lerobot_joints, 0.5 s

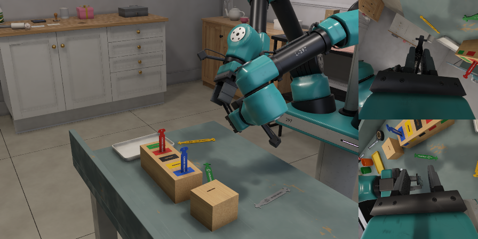R joints -23 37 107 -85 19 -62, 710 4 202, 62 17 -77, -25 -88 -40, 42. L joints -8 53 64 37 81 -87, 691 51 148, -30 -79 -53, 93 -12 -35, 17. Camera 1417 755 571, -55 -74 -39, -80 60 -1
{"right_j1.pos": -22.8, "right_j2.pos": 36.9, "right_j3.pos": 107.3, "right_j4.pos": -85.1, "right_j5.pos": 19.4, "right_j6.pos": -62.3, "right_grip.pos": 44, "left_j1.pos": -7.6, "left_j2.pos": 52.8, "left_j3.pos": 64.2, "left_j4.pos": 36.9, "left_j5.pos": 81.2, "left_j6.pos": -87.1, "left_grip.pos": 18}

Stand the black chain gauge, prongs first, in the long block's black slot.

{"right_j1.pos": -23.1, "right_j2.pos": 36.9, "right_j3.pos": 106.8, "right_j4.pos": -82.3, "right_j5.pos": 19.9, "right_j6.pos": -64.3, "right_grip.pos": 0, "left_j1.pos": -7.6, "left_j2.pos": 52.8, "left_j3.pos": 64.2, "left_j4.pos": 36.9, "left_j5.pos": 81.2, "left_j6.pos": -87.1, "left_grip.pos": 0}
